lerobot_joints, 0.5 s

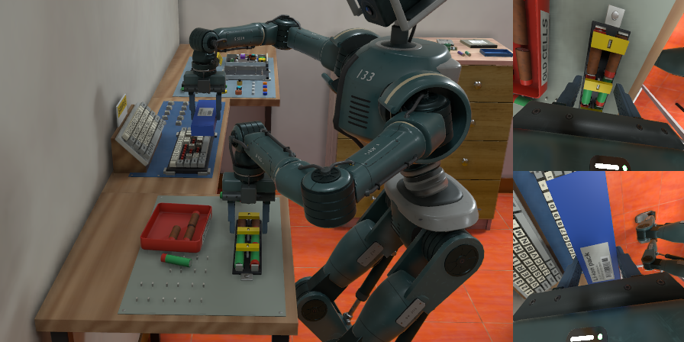R joints 100 70 -95 106 -85 93 -44, 428 -352 131, 0 0 -100, -98 18 0, 58. L joints 77 39 -85 117 78 -92 -23, 384 126 36, 1 2 -100, -98 18 0, 59. Torso joints 327. Base. Camera 581 1320 711, -16 -90 -41, -99 17 1
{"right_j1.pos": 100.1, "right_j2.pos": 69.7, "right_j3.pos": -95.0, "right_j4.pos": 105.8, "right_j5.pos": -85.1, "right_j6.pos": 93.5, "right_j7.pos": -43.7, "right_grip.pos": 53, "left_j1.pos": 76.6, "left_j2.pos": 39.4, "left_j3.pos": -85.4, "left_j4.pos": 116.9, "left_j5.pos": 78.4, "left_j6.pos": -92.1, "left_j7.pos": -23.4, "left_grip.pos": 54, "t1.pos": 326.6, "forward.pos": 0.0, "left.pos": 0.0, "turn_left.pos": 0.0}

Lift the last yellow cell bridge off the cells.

{"right_j1.pos": 100.2, "right_j2.pos": 69.7, "right_j3.pos": -94.9, "right_j4.pos": 105.7, "right_j5.pos": -85.0, "right_j6.pos": 93.7, "right_j7.pos": -43.7, "right_grip.pos": 44, "left_j1.pos": 80.5, "left_j2.pos": 37.6, "left_j3.pos": -84.9, "left_j4.pos": 117.1, "left_j5.pos": 82.5, "left_j6.pos": -93.8, "left_j7.pos": -21.4, "left_grip.pos": 54, "t1.pos": 324.7, "forward.pos": -0.1, "left.pos": 0.0, "turn_left.pos": 0.0}
